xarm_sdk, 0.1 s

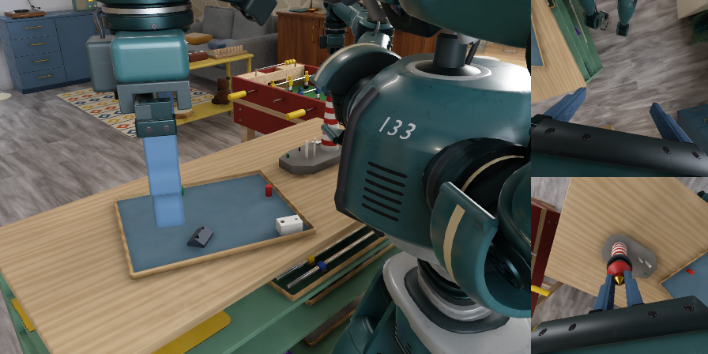R -110 -793 277, -1 1 -100, 30 95 1, 18. L 383 163 452, 0 0 -100, 0 100 0, 110. Base. Camera 370 516 622, -18 -87 -45, -98 20 -1
right.set_servo_cartesian([-110.2, -793.3, 276.6, 179.6, -0.8, 162.3])
right.set_gripper_position(137)
left.set_servo_cartesian([383.2, 162.8, 452.2, -180.0, 0.1, -180.0])
left.set_gripper_position(850)
base.move(0.0, 0.0, 0.0)

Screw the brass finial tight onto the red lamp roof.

right.set_servo_cartesian([-110.1, -793.2, 276.6, 179.6, -0.9, 152.8])
right.set_gripper_position(0)
left.set_servo_cartesian([383.2, 162.9, 452.2, -180.0, 0.1, -180.0])
base.move(0.1, 0.0, 0.0)
